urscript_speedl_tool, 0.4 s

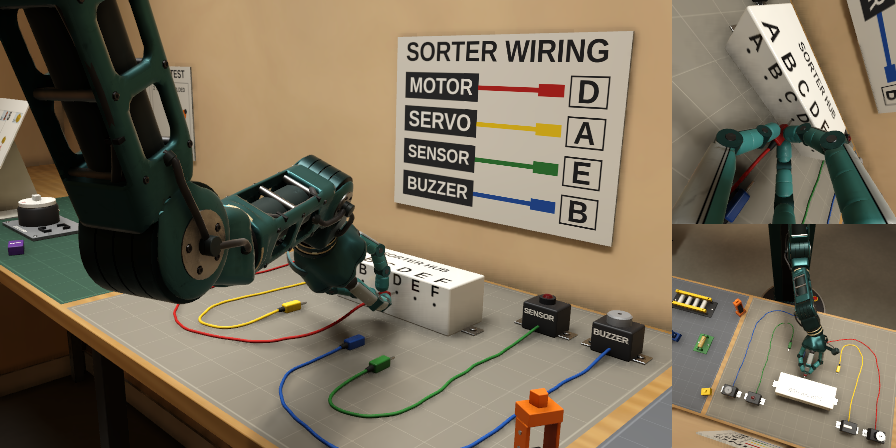R 58 316 886, 59 62 53, 81 -39 -44, 8, tips 0 -14 152, 7 4 149, -13 7 152. Camera 368, 0 24 97, 100 0 0

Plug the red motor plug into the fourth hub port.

speedl(in_tool([0.010, 0.006, 0.014, 0.00, 0.00, 0.00]), a=5)
rq_move(255)
set_thumb([0.000, 0.000, 0.000])
set_index([0.000, 0.000, 0.000])
set_middle([0.000, 0.000, 0.000])
